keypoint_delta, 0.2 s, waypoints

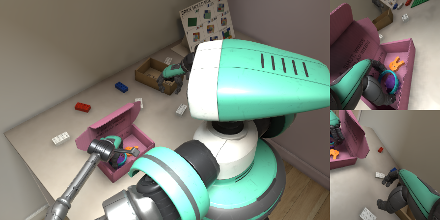R 62 790 862, 0 100 0, -96 0 27, 44, tips 15 18 124, 24 76 125, 6 77 125, -10 40 66, -22 39 59. L -136 900 596, 1 100 1, -5 1 -100, 68, tips 17 -5 124, 24 -87 126, 7 -88 124, -10 -43 56, -22 -42 51. Base. Camera 945, 4 73 69, 100 -5 0

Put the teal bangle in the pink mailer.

R500500500505500498496500501t500500500i500501500m500500500r499500500l500500500 L501517500500501515499501485t501483499i499510500m500507499r500500500l501501501 B500500500
